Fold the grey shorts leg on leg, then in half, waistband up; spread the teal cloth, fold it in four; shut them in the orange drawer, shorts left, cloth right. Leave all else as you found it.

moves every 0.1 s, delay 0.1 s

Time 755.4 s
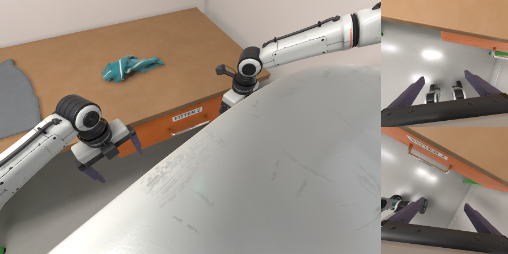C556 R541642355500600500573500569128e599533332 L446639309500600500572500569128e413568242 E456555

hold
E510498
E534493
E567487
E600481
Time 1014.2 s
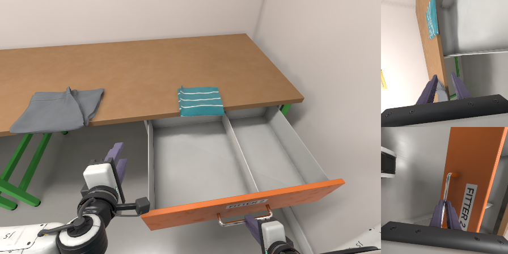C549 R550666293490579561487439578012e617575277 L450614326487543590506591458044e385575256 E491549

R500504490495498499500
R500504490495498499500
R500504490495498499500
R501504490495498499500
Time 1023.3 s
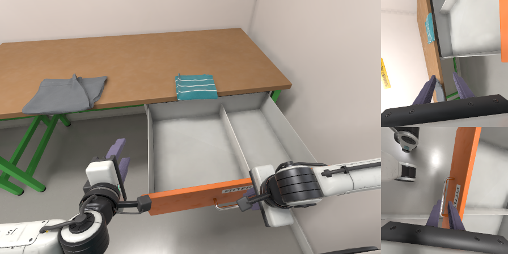C549 R545642301496598522485478596022e620555286 L452612328488542590505591459054e385575257 E491549

R483467502498500500512e487488517 L504499504501502500500
R481469505500500500500e485488519 L505498504500502500500
R480473509502501500506e484491519 L505498504500502500500
R478477516507501502500e482494517 L505498504
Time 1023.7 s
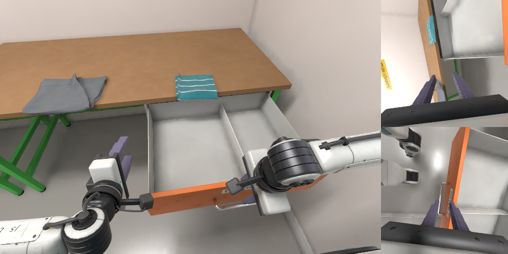C549 R538628302497598519485481597034e615550293 L453612330490541591505591459054e386575258 E491549

R476480522513502503507 L505498504501502500500
R475481527515502503500 L505498504
R474482530516502503507 L504498504501501500500
R475485531516502503500 L504498504501501500500
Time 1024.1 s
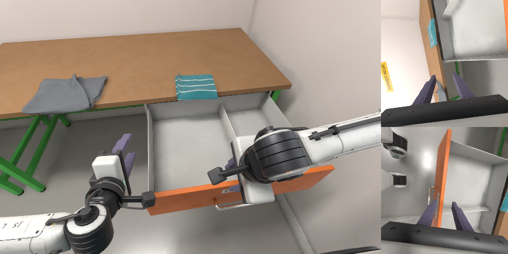C549 R528619311494594534488465593047e606548301 L456611332493540591503592460054e387575259 E491549

R478489529516503504500 L505498504500502500500
R483492525516503503500 L505498504500502500500
R487494520515502501500 L504498503501502500500
R489495517515502500500 L504498503
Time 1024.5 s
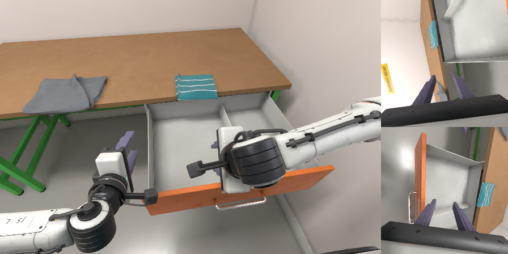C549 R519613323492583556494444583054e596551306 L458610333495540592502592460054e387575260 E491549

R490495516515502500503 L504498503
R491496514514502500500e480505507 L504498503500501500500
R493496513513502500500 L503499503
R494495511513502500500 L502499503501501500500
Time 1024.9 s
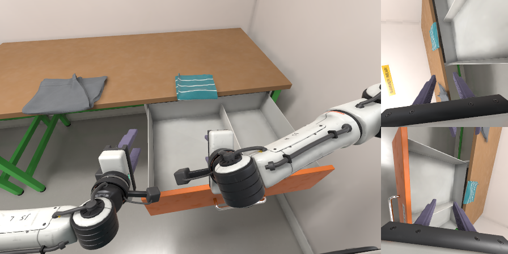C549 R514612330494569572497427569056e587554310 L459609335496539592502592461054e388575261 E491549

R495497509512502500500 L503499503501502500500
R495497508511501500500 L503499503
R496497507510501500500 L503499502
R497497506510502500500 L503498502500501500500
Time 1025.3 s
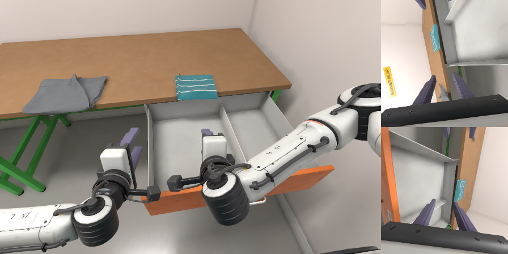C549 R512610335496554584498416554057e580557311 L460609336498538592501592462054e388574261 E491549

R498498505510502499500 L502498502
R499498504509502499500 L502499502501501500500
R499498503508501500500
L502500500
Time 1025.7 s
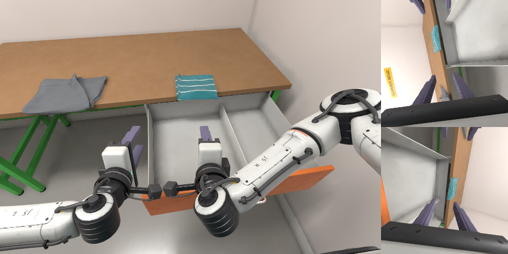C549 R511609337499541591499409541057e575560311 L462608337499537593501593463054e389574262 E491549

hold
hold
hold
B500500502
B501500507
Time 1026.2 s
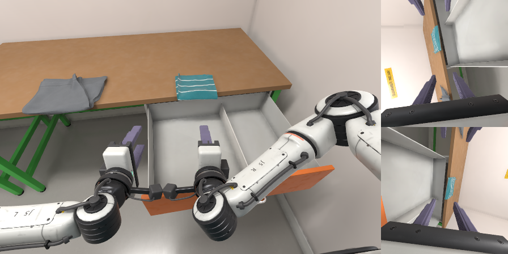C549 R510608337499538592500407538057e574561311 L462608337499537593500593463054e389574262 E491549

B501500515
B502500524
L499500500 B503500532
B503500539
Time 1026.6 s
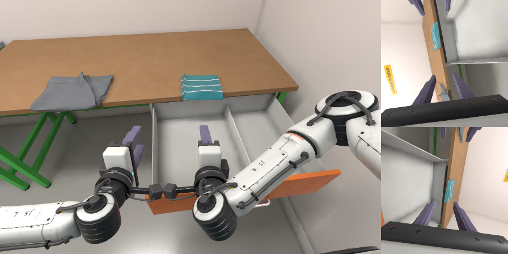C549 R510608337499538592500408538057e573561312 L462608337499537593500593463054e388574261 E491549

R499500500 B504500547
R499499500501500500500 L499500500 B504500553
L499500500 B505500559
B505501565
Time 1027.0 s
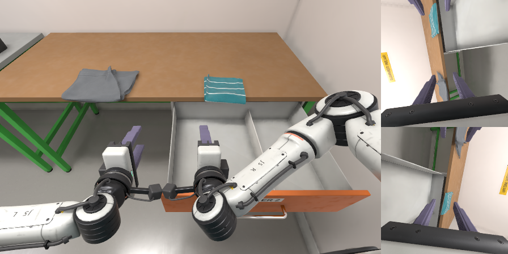C549 R510608337499538593500407538057e573561311 L462608337499537593500593463054e389574262 E491549

B506501570
L499500500 B506500574
B507500577
B507500580
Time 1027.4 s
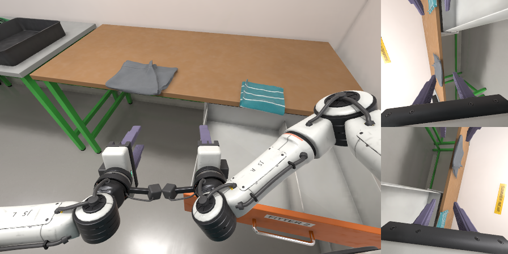C549 R510608338499537593500407537057e573561311 L462608337499537593500593463054e389574262 E491549

R499500500 B507501581
B506501582
B506501583
R500500499 B507500583
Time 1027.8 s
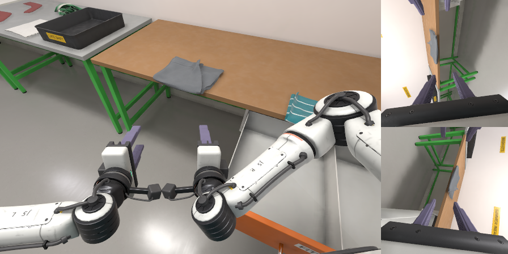C549 R510608338499537593500407537057e570561314 L462608337499537593500593463054e387574258 E491549

B507500581
B507500578
B506501575
B506501571
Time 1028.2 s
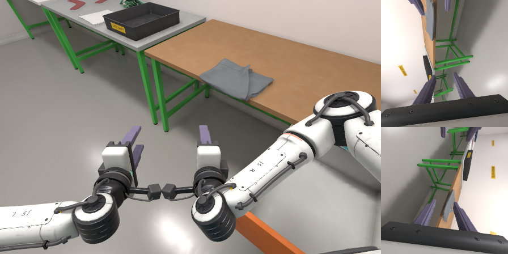C549 R510608337499537593500407537057e573561311 L462608337499537593500593463054e388574262 E491549

B505501567
B505500561
B504500555
R501500500 B504500549
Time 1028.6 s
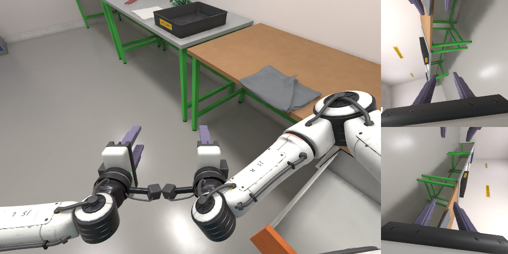C549 R510608337499537593500407537057e571561313 L462608337499537593500593463054e387574259 E491549

B504500543
L501500500 B503500535
B502500527
B501500519
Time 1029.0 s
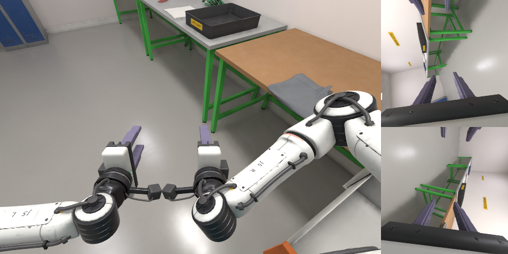C549 R510608337499537593500407537057e573561311 L462608337499537593500593463054e389574262 E491549

R501500500 B501500511
L501500501 B502500503
B509500500
B519500499
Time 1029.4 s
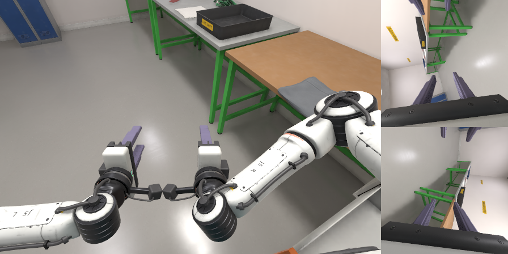C549 R511608337499537593500407537057e574561311 L462608337499537593500593463054e389574262 E491549

B531500500
B541500500
B550500500
B557500499
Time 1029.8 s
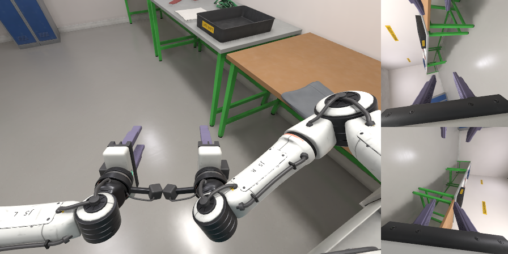C549 R510608337499537593500407537057e573561311 L462608337499537593500593463054e389574262 E491549

B562500499
B565500500
B566500500
B565500500
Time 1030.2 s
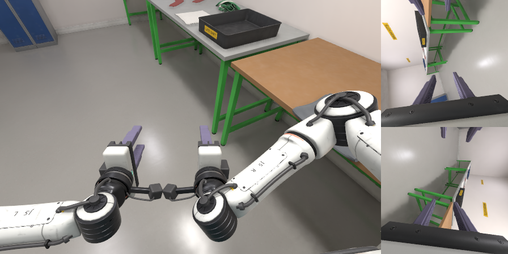C549 R511608337499537593500407537057e573561315 L462608337499537593500593463054e388574266 E491549

B562500499
B557500499
B551500500
B542500500
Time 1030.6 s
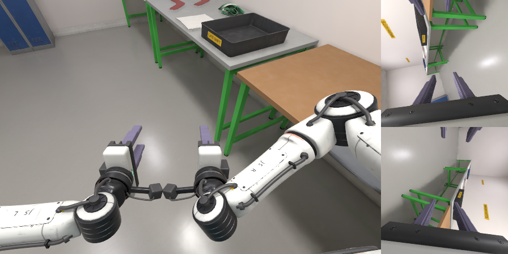C549 R511608337499537593500407537057e574561311 L462608337499537593500593463054e389574262 E491549

B532500500
B521500500
B510500500
B503500497
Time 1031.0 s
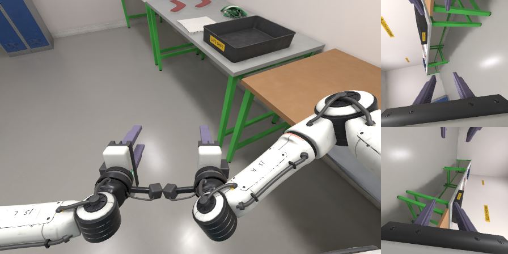C549 R511608337499537593500407537057e574561311 L462608337499537593500593463054e389574262 E491549

B501500490
B503500481
B505500472
R501500500 B506500464
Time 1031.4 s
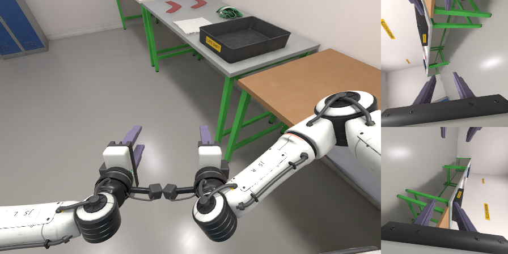C549 R511608337499537593500407537057e574561311 L462608337499537593500593463054e389574262 E491549

R501500500 L501500500 B507500456
R501500500 B508499449
B509499442
R501500500500501500500 B510499436
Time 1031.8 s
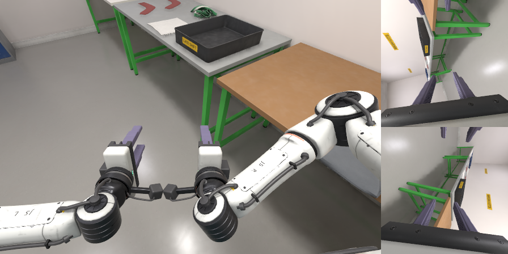C549 R511608337499537593500407537057e574561311 L462608337499537593500593463054e389574262 E491549

R501500500 L501500500 B511500431
B512500427
B512499423
B512499420
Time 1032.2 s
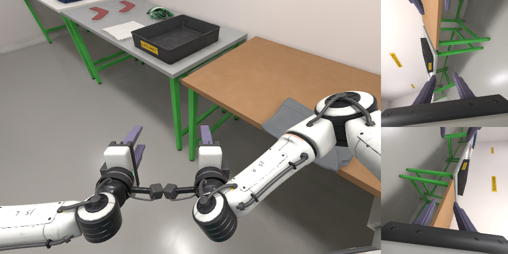C549 R511608337500537593500407537057e574561311 L462608337499537593500593463054e389575262 E491549

B512499418
B512499418
B513499419
B513499420
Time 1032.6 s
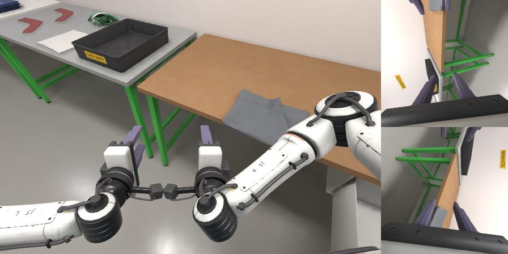C549 R511608337500537593500407537057e574561311 L462608337499537593500593463054e389575262 E491549

B512499422
B511499425
B510499430
B510499435
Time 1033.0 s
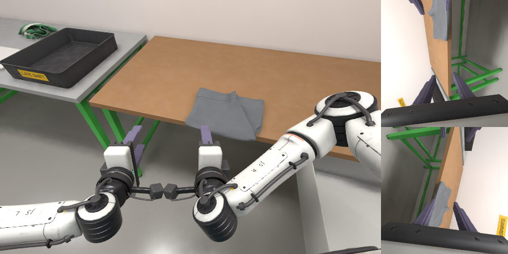C549 R511608337499537593500407537057e574561311 L462608337499537593500593463054e389575262 E491549

B509500441
B508500447
B507500455
B506500463
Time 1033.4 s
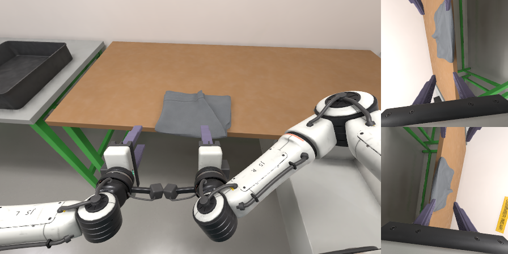C549 R511608337499537593500407537057e575561310 L462608337499537593500593463054e390575265 E491549

R499500500 L499500500 B505500471
B503500479
B502500488
R499500500 L499499499
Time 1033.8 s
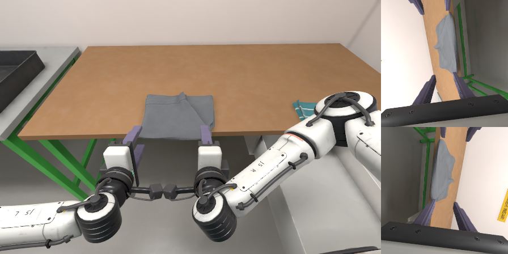C549 R511608337500537593500407537057e573561311 L462608337499537593500593463054e389575262 E491549

hold
hold
hold
hold
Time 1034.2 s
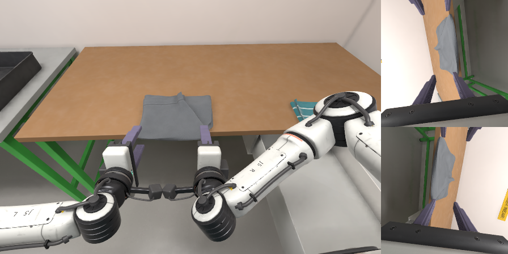C549 R511608337500537593500407537057e573561311 L462608337499537593500593463054e389574262 E491549

E504500
E518500
E533500
E537500
hold
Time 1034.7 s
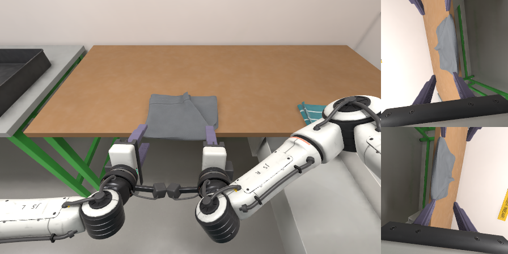C549 R517608337505537593502407537057e578561307 L468608339505537593498593463054e391574269 E495549

hold
hold
hold
hold
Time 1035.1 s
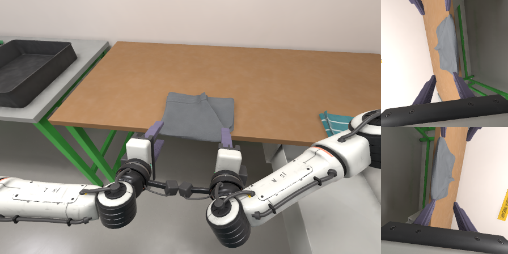C549 R526608335514537592505407537057e584561299 L478608342513537592495593463054e394574279 E500549

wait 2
R501507502502500500500 L500507502502500500500
R501515504504499499500 L500515504504499500500
R502520505505499499500 L500520506505499499500
R502522506505499499500 L500523506505499499500
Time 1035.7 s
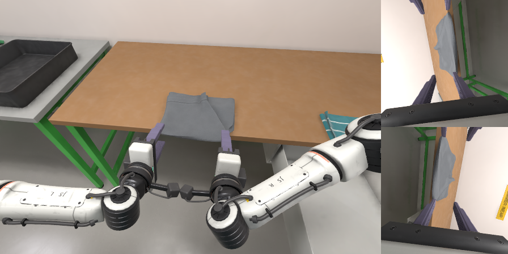C549 R526613336513533593504406533057e583563299 L478612343512534593495594467054e395576278 E500549

R502525507506499499500e500520491 L499526506506500499500
R502526507507498499500e504528485 L499527507507499499500
R503526506506498500500e506528483 L500526507506499499500
R503524506505499500500e504524484 L500524506506499499500
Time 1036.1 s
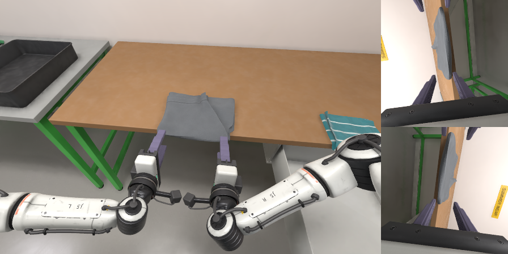C549 R527623339512524596503403524057e583572295 L478624346511524596497597476054e398582275 E500549

R502520506505499499500e503521485 L500520505505500500500
R501517504504499499500e503518487 L499517503504500500500
R501510502502499500500e502510492 L500510502
hold
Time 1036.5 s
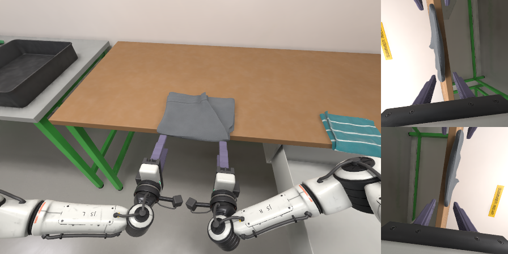C549 R528632341511518598502402518057e584582288 L477632348511517598498599483054e402587274 E500549

hold
hold
R501500505 L500499505
R501499510e505501497 L501498511
R502498514e507503495 L502498515
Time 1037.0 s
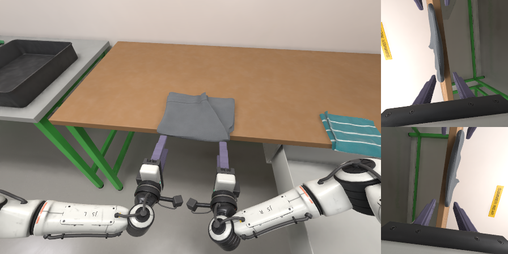C549 R528632342511517598502402517057e585582288 L477632349511517598498598483054e403588274 E500549

R502499515 L502498517
R502498516 L501498517
R502498516 L501499517
R501498514 L501498515e505495508
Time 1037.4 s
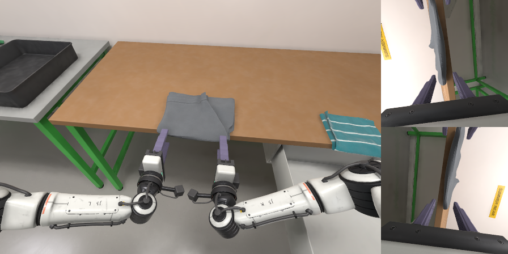C549 R529631349511518598502402517057e587582287 L478631356511517598498598483054e404587276 E500549

R501499511 L501499513
R501500507 L501499507
hold
hold
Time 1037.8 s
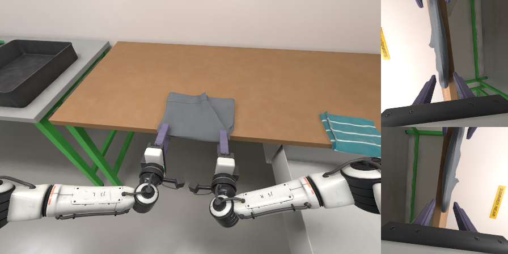C549 R529631353511517598502402517057e587581288 L479631361511517598498598483054e406585279 E500549

hold
R499494500 L500496500
R499489500 L500491501
R500488501 L500488501
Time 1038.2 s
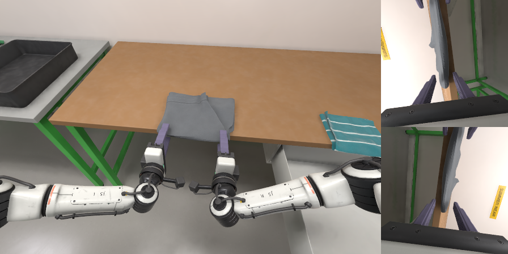C549 R529630353511518598502402517057e587580288 L479630361511517598498598483054e406585279 E500549

R500488501 L501488500
R500488501500500499500 L501488501
R500489500 L500489501500499500500
R500493500
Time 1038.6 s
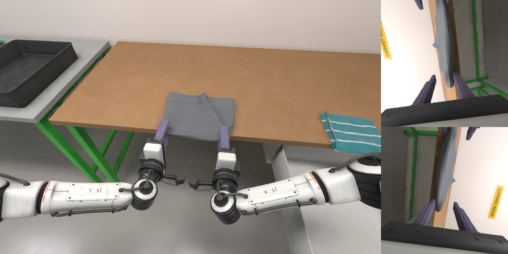C549 R529625354511518598502402518057e589578289 L479625361511518598498598483054e404583279 E500549

L500498500
hold
hold
R501500504 L500499504
R501500509 L501499508
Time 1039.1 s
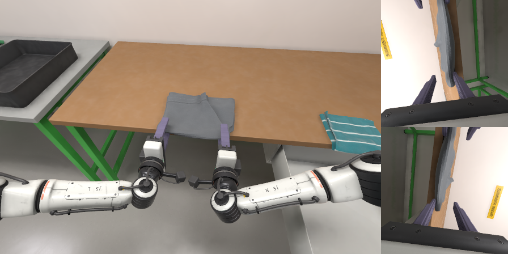C549 R529623354511518598501402518057e589578289 L479623362510518598498598482054e404583280 E500549

R502500511501500501500 L501500510
R501500510e499496503 L501500510500501500500
R501501510 L501500510
R501500510 L500500509
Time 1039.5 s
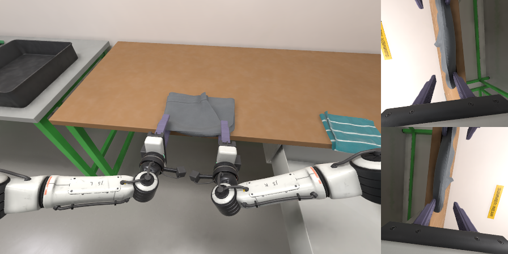C549 R530623358511517598502401517057e589577290 L479623366511517598498598483054e405582281 E500549

L501500505
R501500502
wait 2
R500500500
R500501500500500500490 L500501501500500500492
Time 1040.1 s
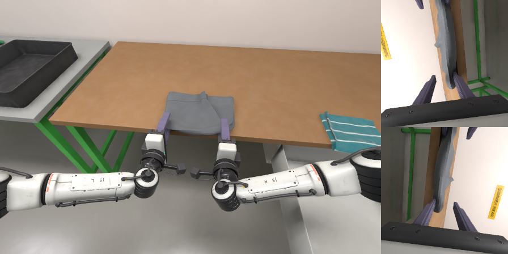C549 R530623360511517598502401517057e589576290 L480623368511518598498598483054e406582281 E500549

R500503501 L500503501
R500504501500500500481 L500505501500500500484
R500505501 L500505501
R500506501500500500473 L500505501500500500491
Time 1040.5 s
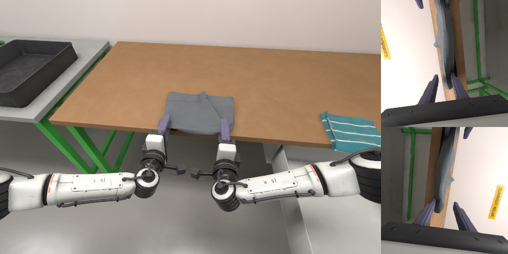C549 R530624361511517598502401517057e589576290 L480624368511517598498598483038e406583281 E500549

R500505501 L500505501
R500505501499499500491 L500505501500500500491
R500505501 L500505501e502500502
R500504501 L500504500e502500502
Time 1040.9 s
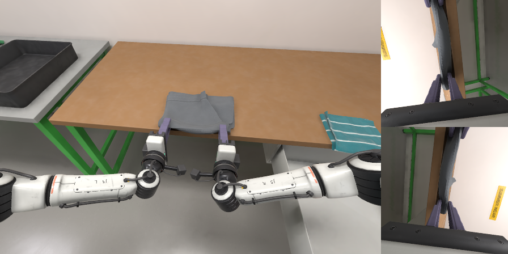C549 R530627361510518598502402518021e589577290 L480626369511517598498598483021e407583281 E500549

Le501500501
hold
hold
R501502501500501500490 L500503501500500500490
R501503501501501499490 L501505501500500500490
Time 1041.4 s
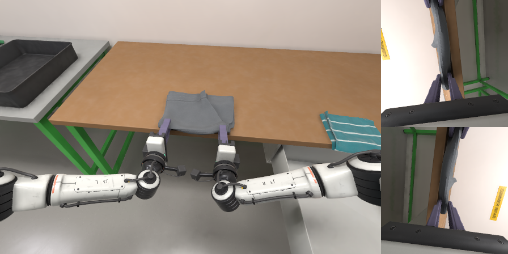C549 R530627361510518598502402518021e588577290 L479627369511517598498598483021e407583282 E500549

R500503501501501499490 L501504501500500500490
R500502500
R500500501500500500494 L500500500500500500493
R500499500500500500494 L500500500500500500494
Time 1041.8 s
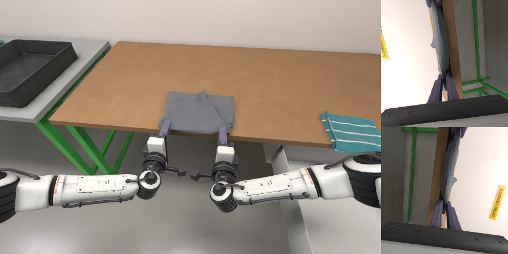C549 R530628361511517598501401517012e587579290 L480628369511517598498598483009e408584282 E500549

R500500500500500500494 L499500500500500500495
R500500500499500500495
R500500501499500500495 L500500500
R500500501500500501495
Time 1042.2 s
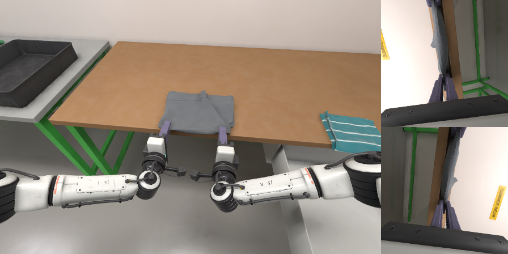C549 R530628361511517598501402517010e587578290 L480628369511517598498599483008e408584281 E500549

hold
R500500500500500500500
hold
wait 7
R500494501498500500500 L500493501498500500500
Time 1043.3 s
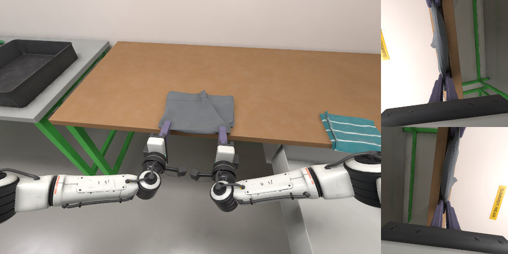C549 R530628362511517598502401517009e587578290 L480628369511517598498599483008e408584281 E500549

R501487502496500501500 L500486502495500500500
R501483503494500501500e509484506 L500483503494500501500
R501483503494500501500e508483506 L500483503494500501500
R500482503494500501500e508484505 L499482503494499500500
